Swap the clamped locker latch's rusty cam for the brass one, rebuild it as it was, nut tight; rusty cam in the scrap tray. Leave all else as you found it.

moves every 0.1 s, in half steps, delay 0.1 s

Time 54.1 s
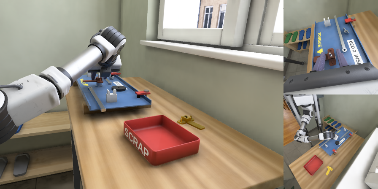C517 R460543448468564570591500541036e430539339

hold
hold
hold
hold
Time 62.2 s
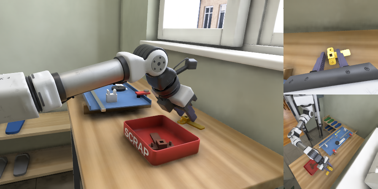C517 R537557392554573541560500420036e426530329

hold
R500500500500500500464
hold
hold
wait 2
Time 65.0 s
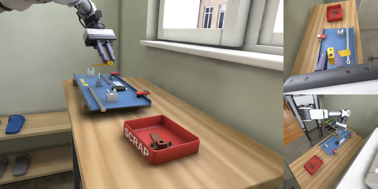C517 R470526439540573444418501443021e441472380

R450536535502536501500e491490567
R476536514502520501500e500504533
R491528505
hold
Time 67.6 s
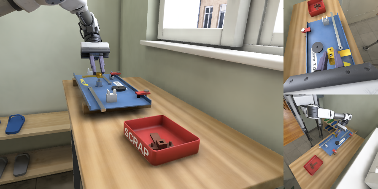C517 R461539444527573437408500461021e441471394

R500516500
R500510500
hold
hold
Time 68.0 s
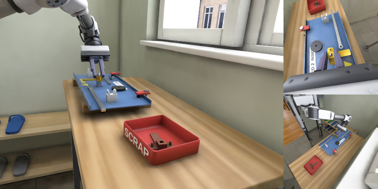C517 R461542444527574438408500461021e442472395

hold
R500506500
R500512500
R500512500
hold
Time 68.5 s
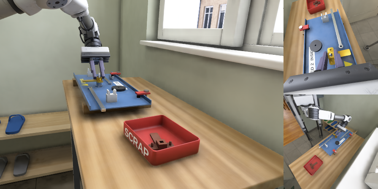C517 R461544444527573438408500461021e442473395

hold
R500504497500500500515
hold
hold
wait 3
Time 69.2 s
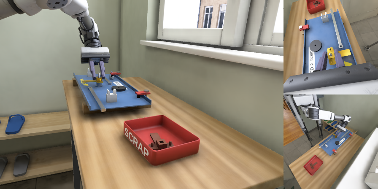C517 R461544444527573437408500461036e442473395

hold
hold
R500480503
R500464503502496501500
R504462505508470506500
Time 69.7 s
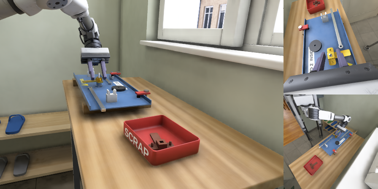C517 R461543444527573437408500461036e442473395

R508474509517440511500
R512482514519420515500e496490411
R514484518519414517500e506522401
R514490521514412521500e508536405
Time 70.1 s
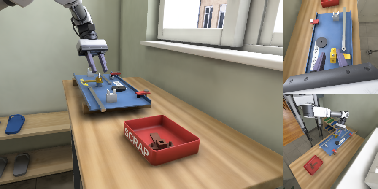C517 R463537446540580456426500433036e440468384

R516492522511412521500e504540412
R512494524505412519500e509560423
R512496524503410515500e507564432
R514500524501410511500e502556441
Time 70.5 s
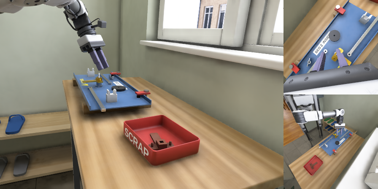C517 R465535450544589490478500402036e442477367

R514502524500408507500e498544450
R512504524499408502500e497544458
R512508524501408496500e497552458
R510508523505410491500
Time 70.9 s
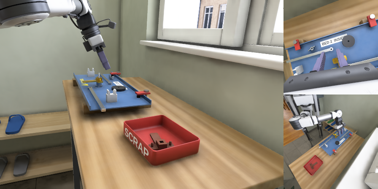C517 R468535455537592516539500408036e442487356

R509510522510410487500
R505512519517410488500
R504514518521412489500
R501514516527414491500
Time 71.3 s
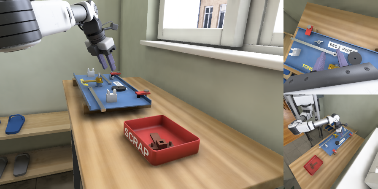C517 R469537460525587542586500448036e441500347

R496514515532414492500
R493514512537414498500
R490516510537418501500
R488522506532434504500
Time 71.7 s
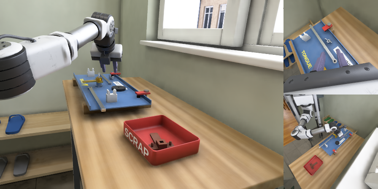C517 R469539463496575566600501504036e438520344

R490528503522454504500
R494528501512476501500
R497524500
hold
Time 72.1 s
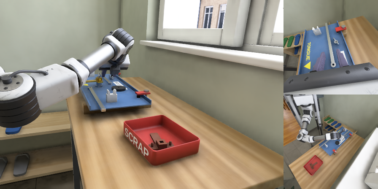C517 R467544464470562572592500538036e438534349

hold
R500500500
hold
hold
R498510503499500502489
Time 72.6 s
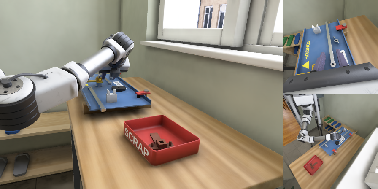C517 R467546464470562572592499538036e438535349

R497518508
R497520508500500500500
R500516503
hold
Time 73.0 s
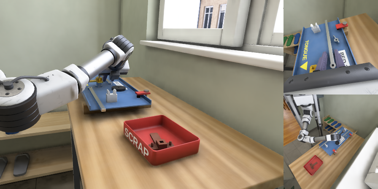C517 R466549465470562572592500539025e437536349

R500504500
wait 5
R500500500500500500475
hold
hold
hold
hold
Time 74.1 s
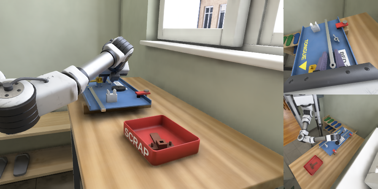C517 R466550465470562572592500538021e437537349

hold
hold
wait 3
R498476499
R492450497
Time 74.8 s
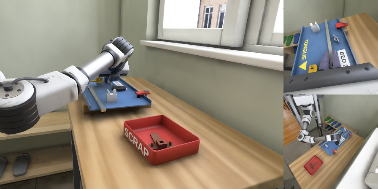C517 R466549465470562572592500538011e437536349

R470428487
R447428477
R444454474
R455488480
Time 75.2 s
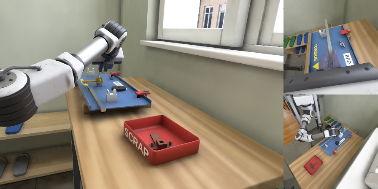C517 R459536461471563572592499538011e437532346

R475514490
R490518497
R498512499
hold
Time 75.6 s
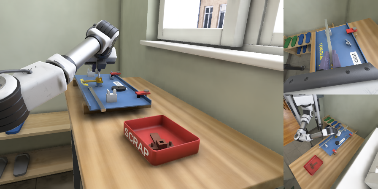C517 R455538460470562572592500538011e435533342

R500502500
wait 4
R500502500
R500506500
R501512498
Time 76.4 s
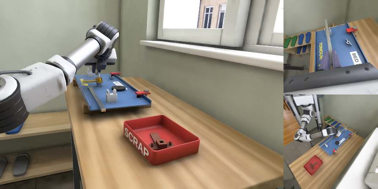C517 R455539460470562572592500539011e434533342

R501516498500502500500
R500520500e494518501
R500520500
hold
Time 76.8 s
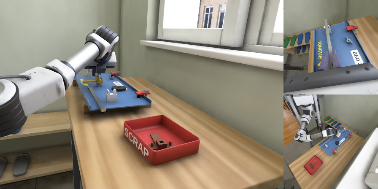C517 R455542460470562572593500538011e434535342

hold
R500502500
hold
hold
R500502500500500500514
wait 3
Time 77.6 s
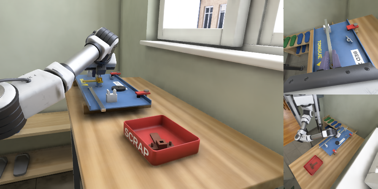C517 R455543460470562573593500538011e433537342

hold
R500500500
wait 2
R500482500
R500464493
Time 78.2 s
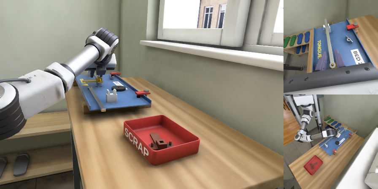C517 R455543460470562573593500538025e433537342

R501452466498500499500
R503458431
R505474405497500500500
R504494397497500500500
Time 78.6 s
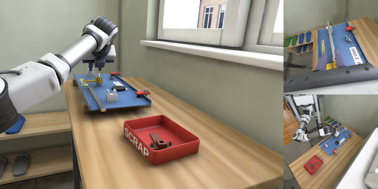C517 R455535448471563572593500538025e430533335

R503516401
R503532411497498498500
R502544441
R502544471497500500500
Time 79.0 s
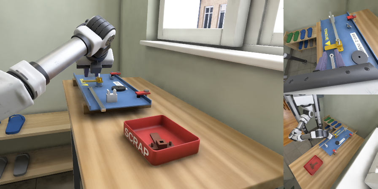C517 R456540431472565571592499538025e420537326

R500536493
R501524498
R500512500
hold
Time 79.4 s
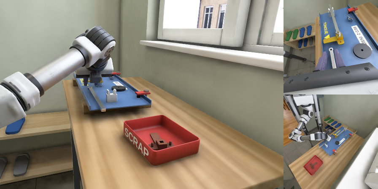C517 R456545430471565571593500538025e419540325

hold
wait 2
R502512501500498500500
R502522501
R502524501
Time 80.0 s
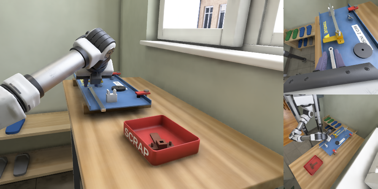C517 R456546430471565570592500538025e419541326

R501518498
hold
hold
hold
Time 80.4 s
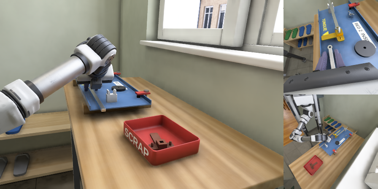C517 R456549430471565570592500539025e418543326

R500500500500500500475
hold
hold
hold
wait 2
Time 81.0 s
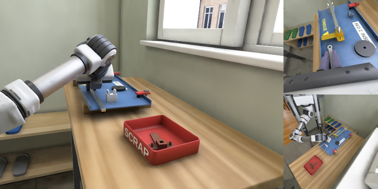C517 R456549430471565570592500539011e418543326

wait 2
R502476501
R504448505
R521424519
R537420531
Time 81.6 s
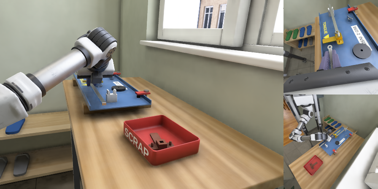C517 R457543431471565570592500539011e419540326

R542452535
R535492527
R519520515
R509522505
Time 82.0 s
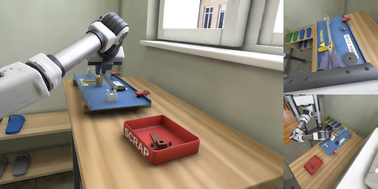C517 R464536437470565570592500539011e428532332

R500514500
hold
hold
R500500500
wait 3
R500502500500502500500
R501506498
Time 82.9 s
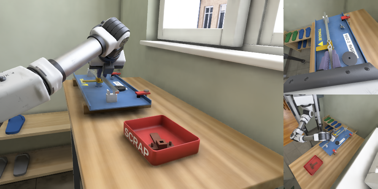C517 R465538437471565570592500539011e428534332

R500510497
R501514498
R500514500
R500514500
